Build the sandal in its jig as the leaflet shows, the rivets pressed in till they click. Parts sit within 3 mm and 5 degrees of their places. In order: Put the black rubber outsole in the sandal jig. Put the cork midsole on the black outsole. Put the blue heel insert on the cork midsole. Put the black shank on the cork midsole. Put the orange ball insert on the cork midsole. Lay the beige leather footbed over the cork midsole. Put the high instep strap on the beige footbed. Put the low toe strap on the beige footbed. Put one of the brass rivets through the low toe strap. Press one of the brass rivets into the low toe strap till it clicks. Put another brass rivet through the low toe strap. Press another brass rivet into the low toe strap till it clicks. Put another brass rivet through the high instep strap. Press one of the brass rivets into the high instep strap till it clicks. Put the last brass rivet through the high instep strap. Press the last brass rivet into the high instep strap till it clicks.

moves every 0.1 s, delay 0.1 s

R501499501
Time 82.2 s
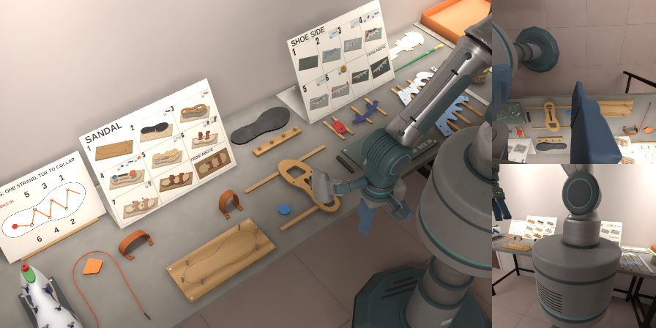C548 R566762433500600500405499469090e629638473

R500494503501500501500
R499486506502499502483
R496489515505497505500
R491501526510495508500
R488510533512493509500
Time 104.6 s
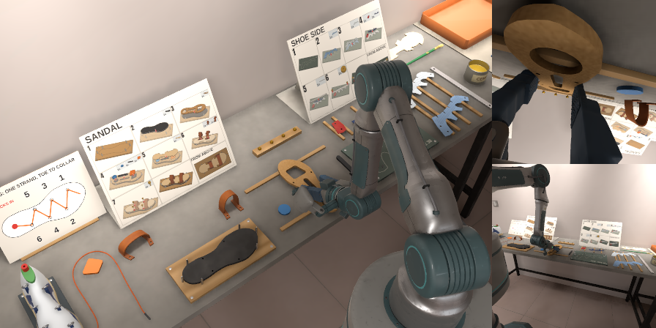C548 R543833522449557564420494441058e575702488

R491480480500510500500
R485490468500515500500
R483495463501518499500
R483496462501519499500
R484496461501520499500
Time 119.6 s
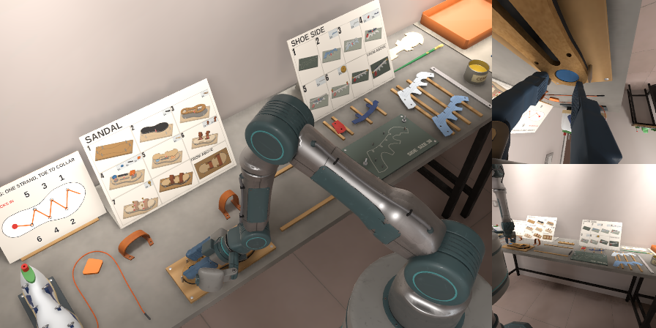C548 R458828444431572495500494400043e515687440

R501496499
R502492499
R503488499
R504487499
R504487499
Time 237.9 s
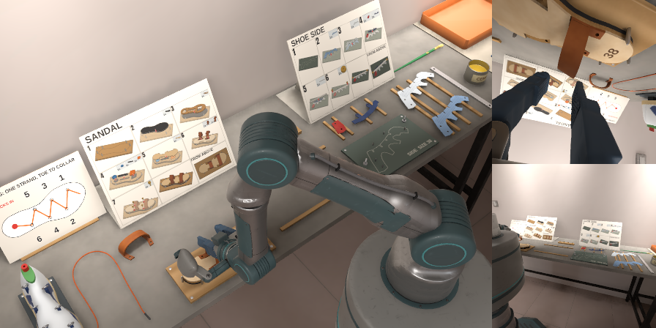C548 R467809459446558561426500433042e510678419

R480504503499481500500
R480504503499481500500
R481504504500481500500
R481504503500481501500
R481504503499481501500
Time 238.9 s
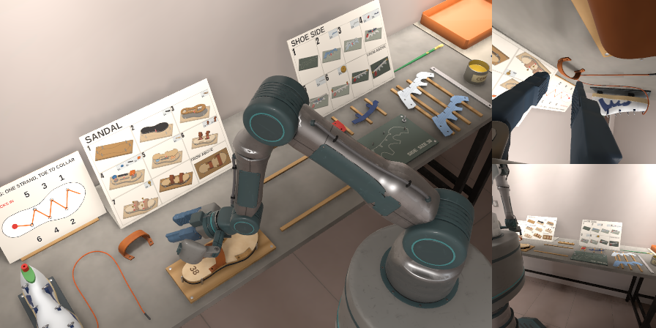C548 R445813464419557512485500401042e514683449

R482503503499481500500
R482503503499481500500
R483504503500481500500
R482504504500482500500
R483504504500482500500
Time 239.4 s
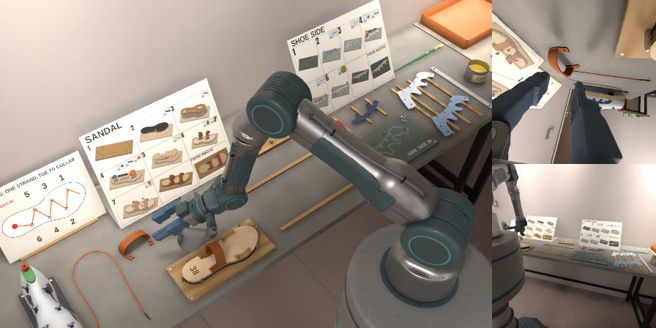C548 R434816466420557484521501402042e516690460

R483503503500481501500
R484503504500481501500
R484504504500482500500
R485503503500483500500
R487502503500484500500
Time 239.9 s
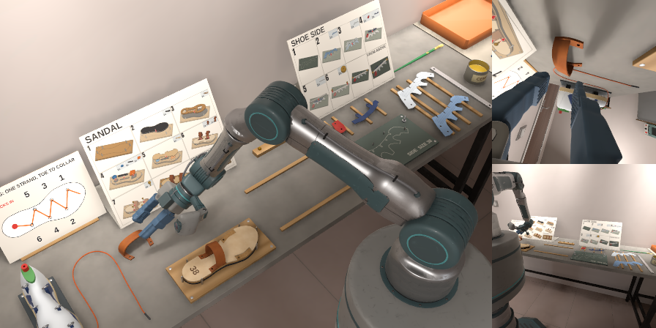C548 R425819469430557457553501415042e515703467

R491502502500488500500
R494501501500492500500
hold
hold
hold
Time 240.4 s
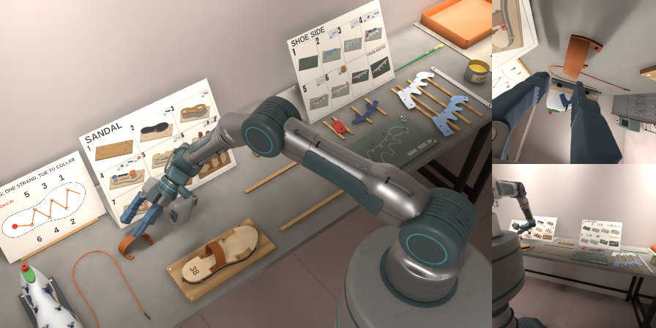C548 R420821471440558444568500427042e513715469

hold
hold
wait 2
R498504495
R495510491501500501500
R494516490
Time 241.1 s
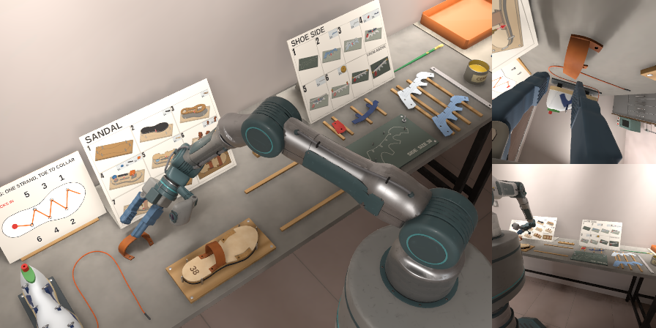C548 R419821470440557444568500427042e513716469

R496518493
R499516496
R501511499
R500505501
R500501502
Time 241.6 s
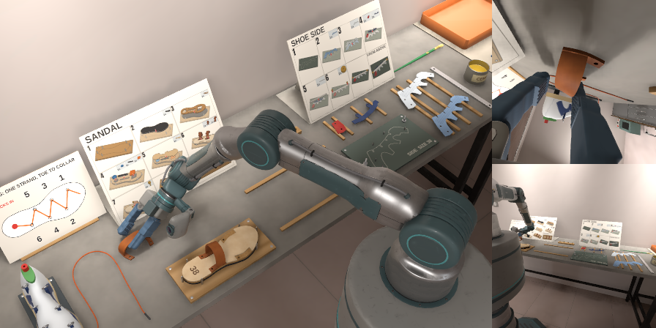C548 R417830467440557445568501427042e511724467

R500498501
hold
R501498499500500500460
R501498499500500500460
R501499499500500500460
R501498499500500500460
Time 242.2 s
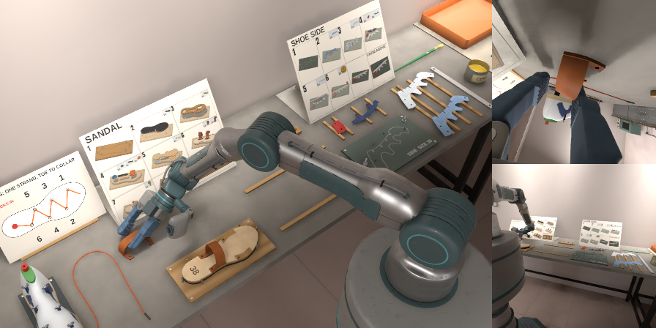C548 R416831468440557445568501427040e511725467

hold
hold
hold
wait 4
R502486500
R502472500
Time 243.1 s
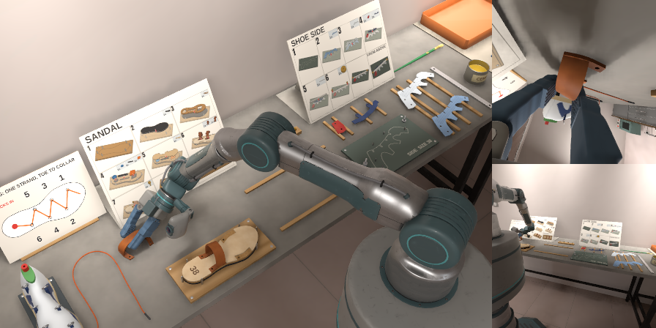C548 R416831467440558445568501427027e511725467

R503457500500501500500
R506450499500503500500
R513451500500508500500
R520459500500513500500
R525474500500517500500
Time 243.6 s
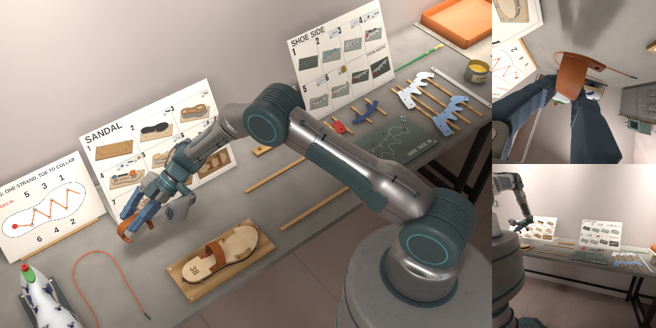C548 R420808468434557451561501420027e514702466

R526487500500518500500
R526494500499518500500
R527496501499518500500
R528496501500518500500
R528496501500519500500
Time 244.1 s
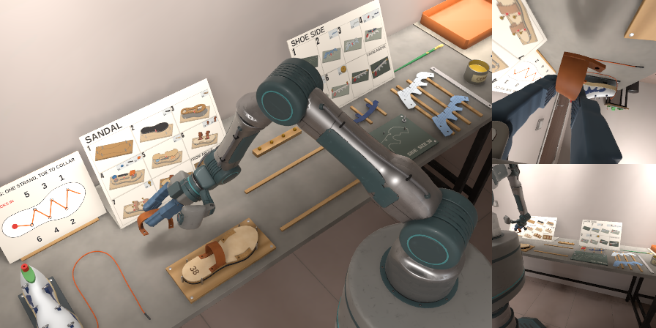C548 R434803469421557476530501405027e521682461

R527496501500519500500
R527496501500519500500
R528495502500519500500
R528495502500519500500
R528496502500519500500
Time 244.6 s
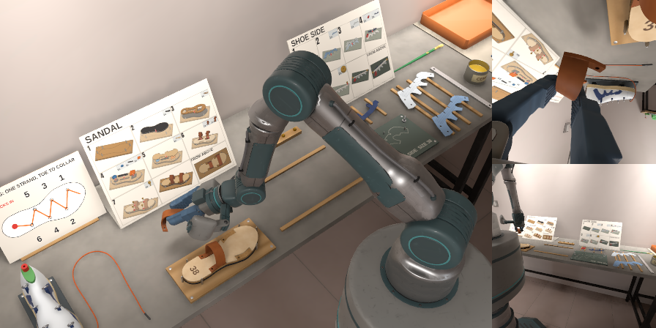C548 R448801470418557504495500400027e524673455

R528496501501519500500
R528496501501519500500
R528496502500519500500
R529496502500519500500
R529495502501519500500
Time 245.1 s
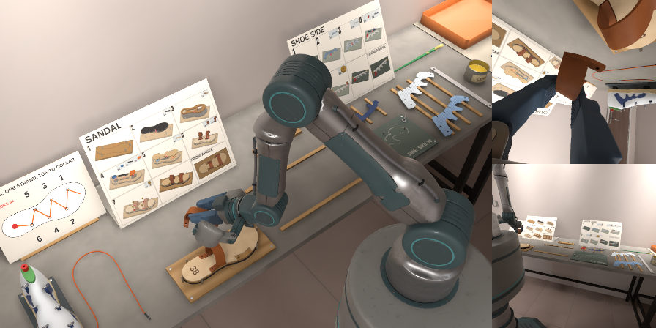C548 R464800471425557532461500408027e523669446

R529495501501519500500
R528497501500519501500
R527501501500519501500
R526507501500518500500
R524519500501516500500
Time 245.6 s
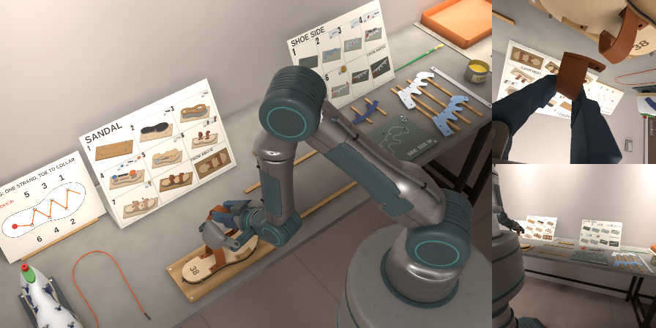C548 R479799471440557556432500427027e520667436

R520529500501514501500
R513535500501509501500
R508535500500505500500
R505529499
R503521499500501500500
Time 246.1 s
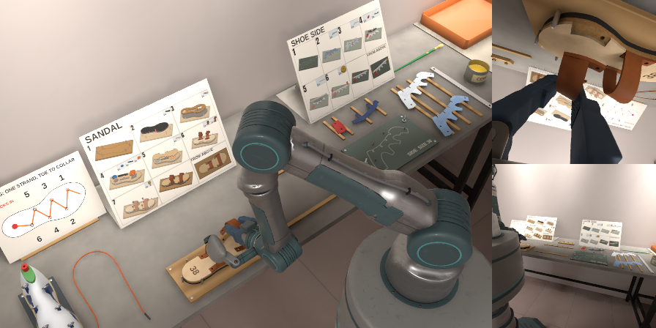C548 R487816472451557566420500440027e508684431

R502511499
hold
hold
hold
hold
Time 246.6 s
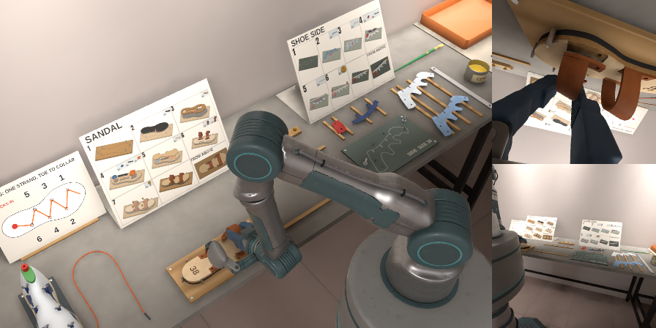C548 R487821472451557566420501441027e505690431

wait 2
R500499500497500501500
R500501501494500502500
R500501502493499503500
R500501502494499503500
R501503501496500501500
